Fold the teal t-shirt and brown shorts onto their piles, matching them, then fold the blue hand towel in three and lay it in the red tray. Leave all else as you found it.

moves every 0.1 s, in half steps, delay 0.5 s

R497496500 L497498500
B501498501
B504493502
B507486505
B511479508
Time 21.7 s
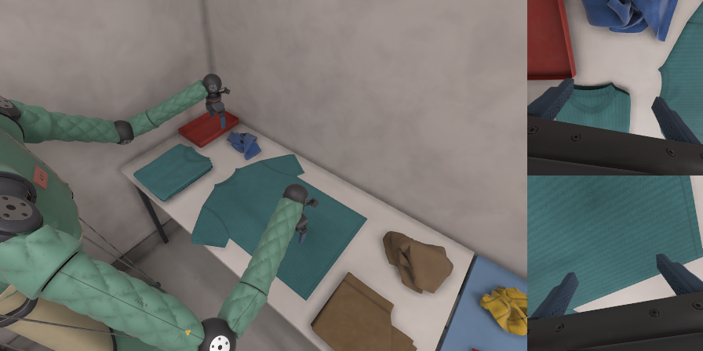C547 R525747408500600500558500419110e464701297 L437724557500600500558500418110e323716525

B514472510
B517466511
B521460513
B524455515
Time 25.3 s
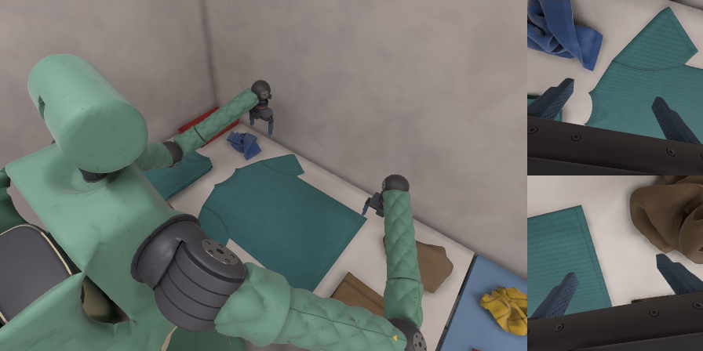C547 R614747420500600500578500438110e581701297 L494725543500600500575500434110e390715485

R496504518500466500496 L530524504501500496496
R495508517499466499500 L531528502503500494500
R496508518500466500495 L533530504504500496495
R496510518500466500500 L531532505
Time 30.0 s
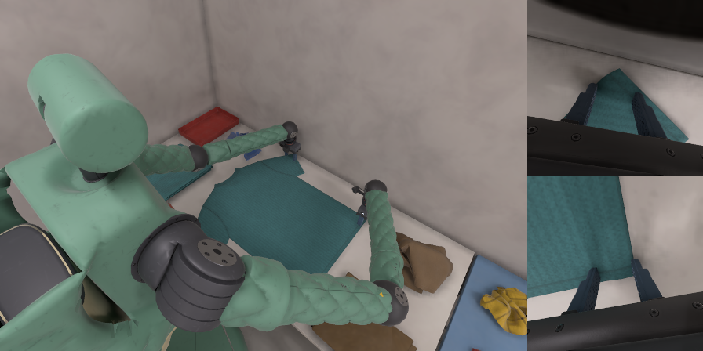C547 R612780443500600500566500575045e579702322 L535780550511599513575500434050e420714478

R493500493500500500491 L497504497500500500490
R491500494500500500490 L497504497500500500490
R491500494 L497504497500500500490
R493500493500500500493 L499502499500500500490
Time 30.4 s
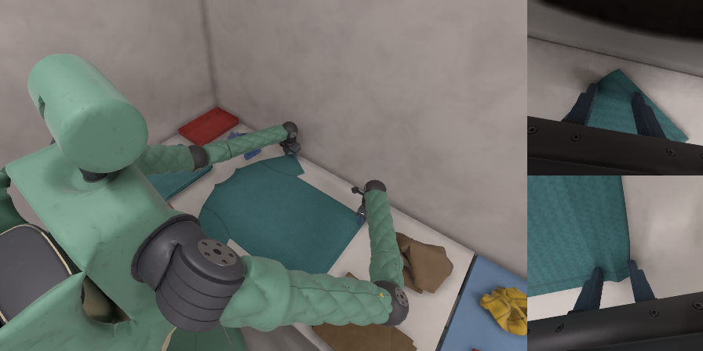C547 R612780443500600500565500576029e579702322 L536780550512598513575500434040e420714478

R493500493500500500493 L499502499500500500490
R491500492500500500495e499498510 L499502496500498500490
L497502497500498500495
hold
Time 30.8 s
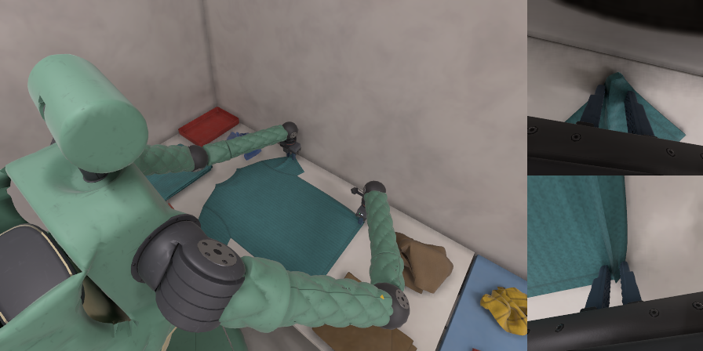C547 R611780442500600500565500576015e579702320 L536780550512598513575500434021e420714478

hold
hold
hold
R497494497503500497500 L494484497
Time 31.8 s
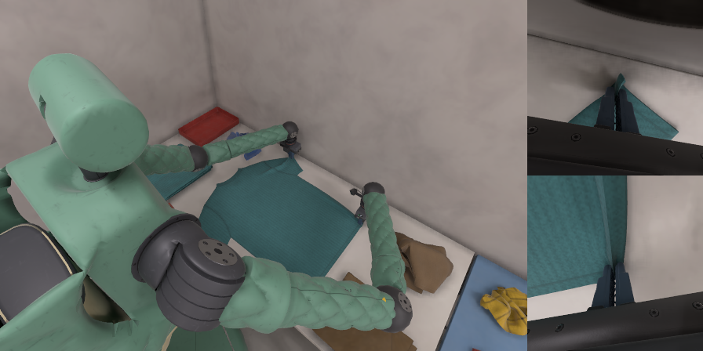C547 R609780440501600501565499576004e580701318 L536778549512598514576500435004e420714478

R490480490513500487500 L465442464507500493500
R488482489514500488500 L463448458508500491500
R488482486514500488500 L460454455508500491500
R484482485515500487500 L455454451507500493500
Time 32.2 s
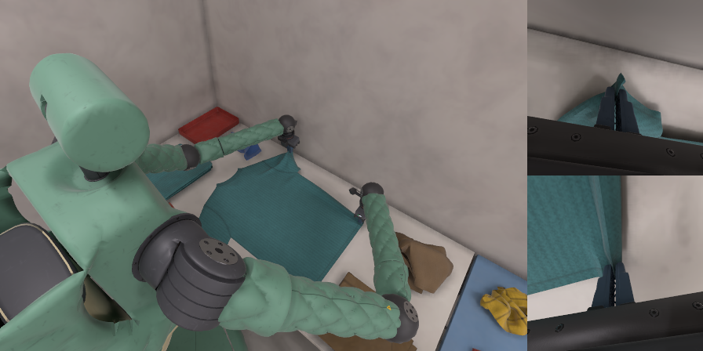C547 R608774439507599508565489575004e581700311 L533762545516597519575500434004e410715480

R484484485514500488500 L454458450507500493500e452510498
R484488485513500490500 L452468448508500494500
R486488483513500487500 L450472446508500494500
R483490483513500487500 L451476444507500493500
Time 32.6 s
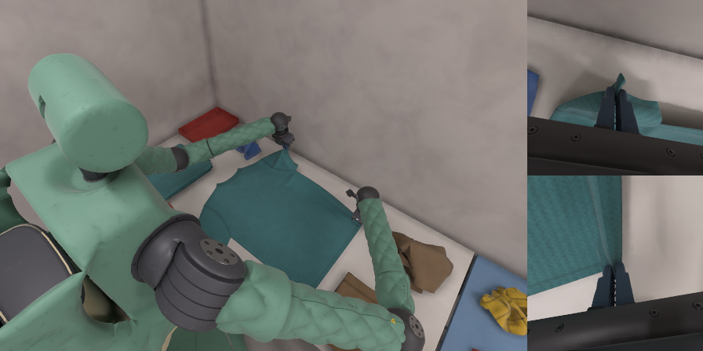C547 R606771436516597518564476573004e582700303 L525750537522594525575500434004e397719480

R484490485513500490500 L450480446507500493500
R486492483513500490500 L448488444507500493500
R483492483514500488500 L447492443507500493500
R483494483513500487500 L448498441507500493500
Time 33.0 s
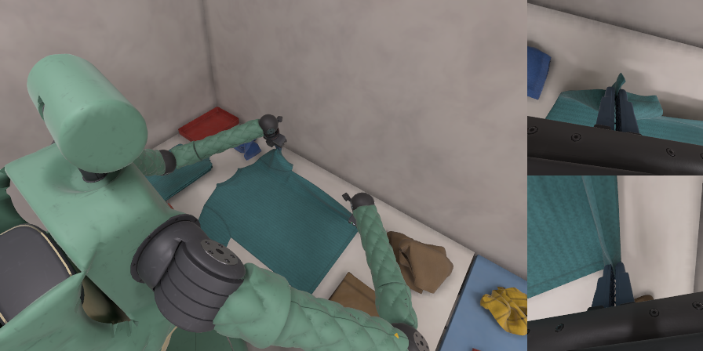C547 R603768433524593528561463570004e581700293 L515742526527591531575500434004e383722479

R484496482513500487500 L448504441508500494500
R483498483514500488500 L448508441508500494500e443510478
R484498485514500488500 L450510446507500493500
R486502483514500488500 L448518444507500493500
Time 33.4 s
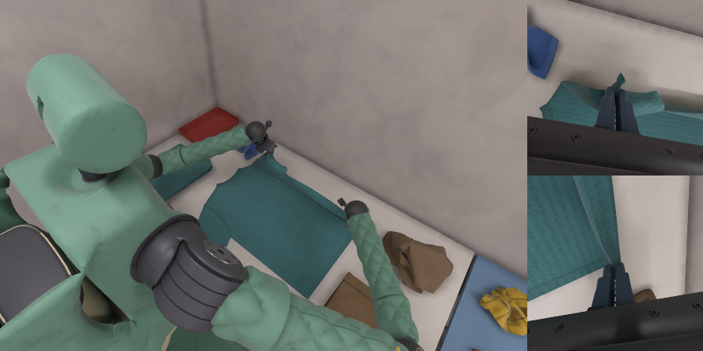C547 R600767430532588536557452566004e580700285 L505739513532588536575500434004e369726475

R483502483514500488500 L450524446508500491500
R484504485514500488500 L452530448510500493500
R484506485515500487500 L455536451510500493500
R486508486514500486500 L460542455508500491500
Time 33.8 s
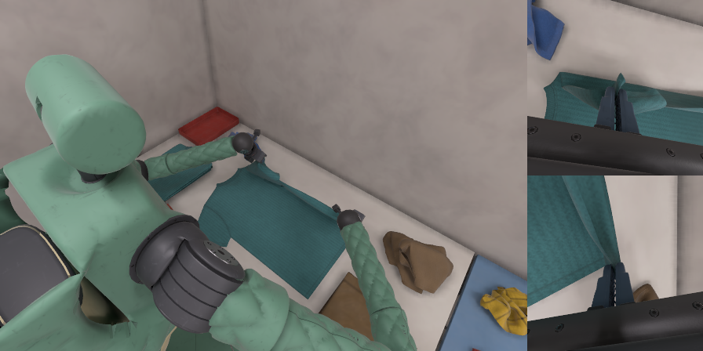C547 R597766426539581545553441561004e578701277 L494740501536584542575500434004e355729470

R487510487514500486500 L461548457507500493500e448504461
R490512490514500488500 L465558461508500494500e453504463
R491514492513500490500 L471562469508500494500e463508461
R493518493508500491500 L477570475506500494500e471512461
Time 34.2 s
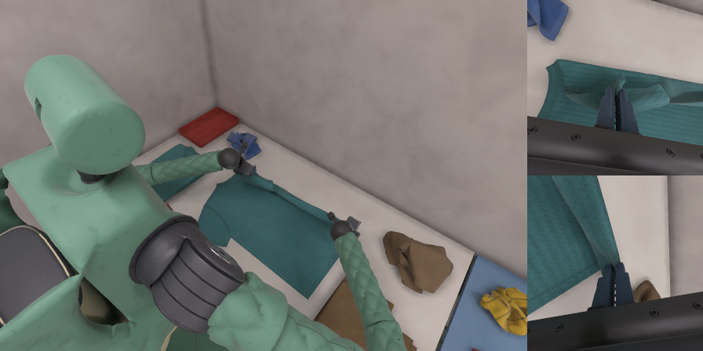C547 R594768422545572553547430554004e575704270 L483746489541578547575500434004e340731462

R493516493506500494500e489514500 L483570480e481510468
R496512496 L488556489501500499500e491510478
R497508500503500497500 L493538496e500508486
R497502500 L496518499e503504494
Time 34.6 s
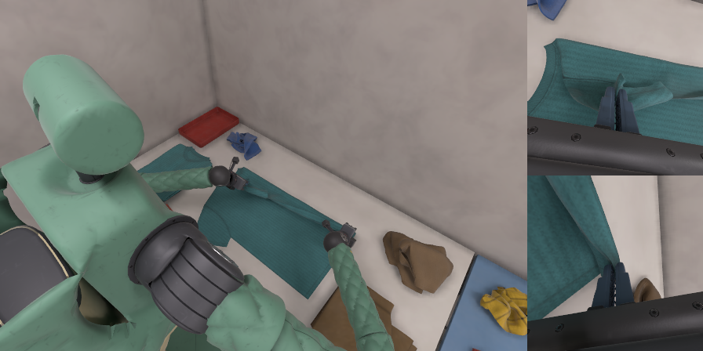C547 R592770420551562559541421547004e569707265 L476758480545573552575500434004e327732453

L499504499e506502500
Le506502503
hold
hold
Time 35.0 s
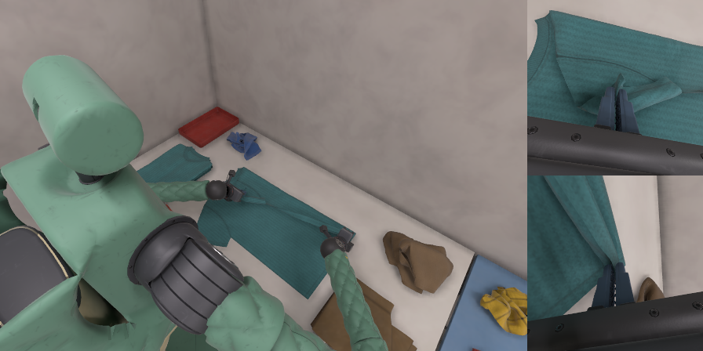C547 R591774419553558562538418544004e567710263 L473771477546571553575500434004e321734445

R499492501 L503482508501500499500
R500484503499500501500 L512464517
R503476506 L520448525501500499500
R504472507499500501500 L525440529503500497500
R506472508499500501500 L527436535e537494536
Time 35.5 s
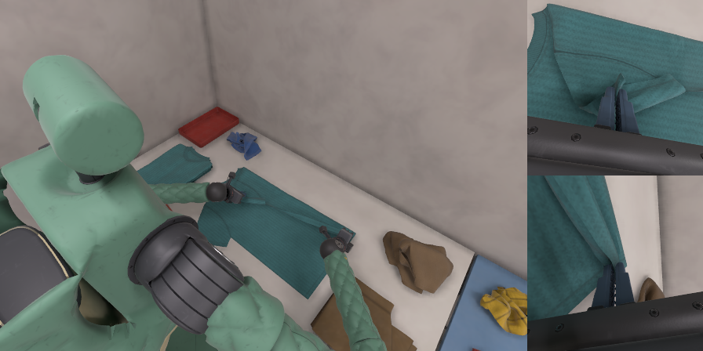C547 R591775419554557562537418543004e566711263 L473773476546571553575500434004e321735444

R507472510497500503500 L529438536501500499500e542492540
R509474511 L532440539503500497500e544494537
R510472513499500501500 L533442540503500497500e546496536
R510474513499500501500 L533442543503500497500
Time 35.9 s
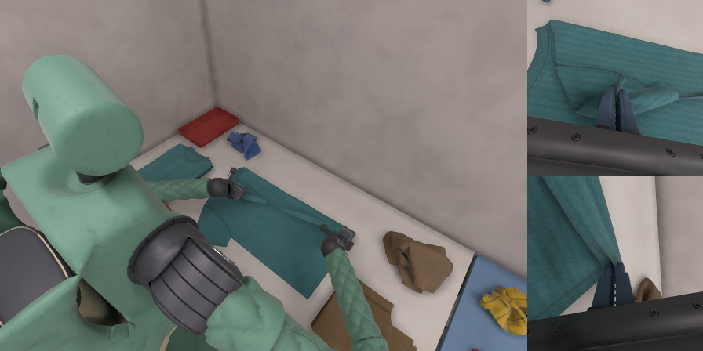C547 R591772419553558562538419544004e567710263 L476767480547570554575500434004e324735447

R510476515497500503500 L535444545503500497500
R512476517 L536446543503500497500
R513476518496500501500 L536448543506500497500
R514476520496500501500 L536450546504500496500
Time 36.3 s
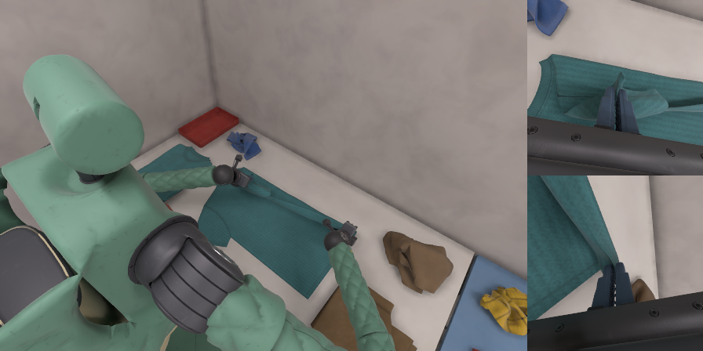C547 R593767422552560561539420546004e570707265 L483754488548568555575500434004e331733454

R516478521497500503500 L538452547503500497500e550488535
R517480522497500503500 L539454549504500496500e553486534
R519482524497500503500 L542460552504500496500e556490529
R520488525497500503500 L543474553504500496500e556492523
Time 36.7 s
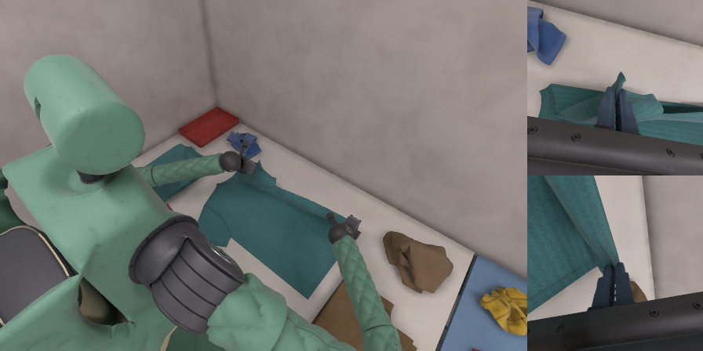C547 R596762425551562560541422547004e573705268 L491742498549566556575500434004e341732461

R522496527494502503500 L546488556504500496500
R523502528494500503500 L546504556504500496500
R519512527496500504500 L543518553506500494500
R513520518497500503500 L530534541508500494500
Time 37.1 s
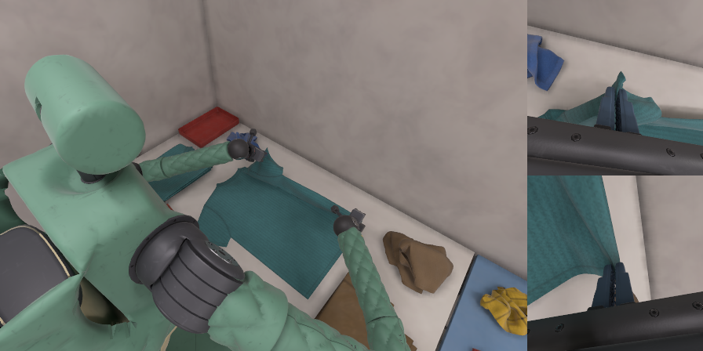C547 R600758430550565558542424549004e576703273 L500732508551563558575500434004e351730468

R504526507496500501500 L517546522510500493500
R496520496 L500542503507500493500e500516480
R489510492 L489530492506500494500e493510485
L489514492
